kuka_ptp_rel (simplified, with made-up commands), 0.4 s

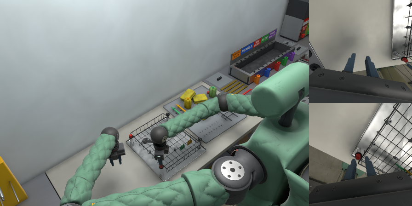R joints 60 10 -83 109 62 -100 49, 549 198 934, 1 0 -100, 71 -71 1, 26. L joints 94 70 -110 117 83 -75 24, 651 415 998, 1 0 -100, -41 -91 -1, 30. Torso joints 789. Base. Camera -216 740 2171, 62 -43 -66, -61 -79 -6

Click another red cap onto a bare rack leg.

R: PTP_REL {A1 0.90, A2 8.31, A3 2.08, A4 2.79, A5 1.77, A6 1.12, A7 -2.00}
L: PTP_REL {A1 -0.03, A2 0.04, A3 -0.01, A4 0.02, A5 -0.03, A6 0.05, A7 -0.02}
